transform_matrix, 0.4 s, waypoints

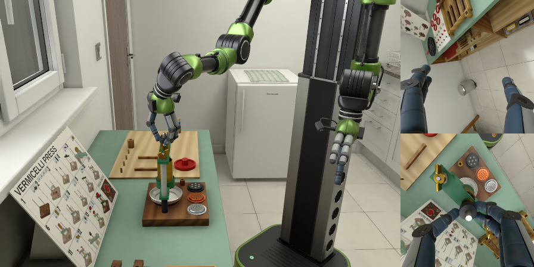R 686 -112 256, -3 4 -100, -25 97 5, 27, tips 0 -22 145, 12 23 147, -12 20 146. L 473 365 258, 67 24 -70, -66 -24 -71, 126, tips 0 75 145, 12 -74 147, -12 -74 147. Base. Camera 1292 731 683, -62 -69 -37, -74 67 1
right matrix: -0.969 -0.245 -0.025 0.686 -0.246 0.968 0.041 -0.112 0.014 0.046 -0.999 0.256; gripper: 0.027; thumb: 0.000 -0.022 0.145; index: 0.012 0.023 0.147; middle: -0.012 0.020 0.146
left matrix: 0.339 -0.661 0.670 0.473 -0.941 -0.236 0.243 0.365 -0.002 -0.713 -0.702 0.258; gripper: 0.126; thumb: 0.000 0.075 0.145; index: 0.012 -0.074 0.147; middle: -0.012 -0.074 0.147
base: 0.000 0.000 0.000

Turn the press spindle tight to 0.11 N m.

right matrix: -0.902 -0.430 -0.026 0.686 -0.431 0.902 0.033 -0.112 0.009 0.041 -0.999 0.255; gripper: 0.056; thumb: 0.000 -0.037 0.145; index: 0.012 0.036 0.147; middle: -0.012 0.035 0.146
left matrix: 0.339 -0.660 0.670 0.473 -0.941 -0.236 0.244 0.365 -0.003 -0.713 -0.701 0.258
